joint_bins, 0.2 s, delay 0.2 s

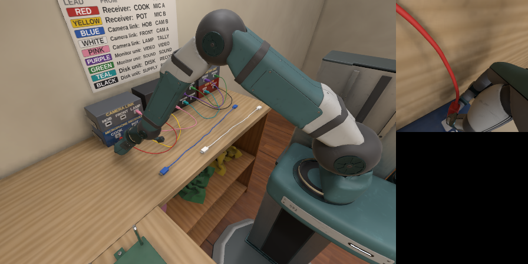R joints 71 50 98 -23 -106, 248 -667 38, -31 -89 -33, 84 -9 -53, 2, tips 17 34 124, 16 58 126, 7 45 63. Torso joints 650. Base. Camera 479 -41 540, -59 -52 -62, -66 75 0

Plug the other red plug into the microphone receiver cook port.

128 129 125 130 128 0 128 134 125 129 121 124 128 128 128 128 128 128 128
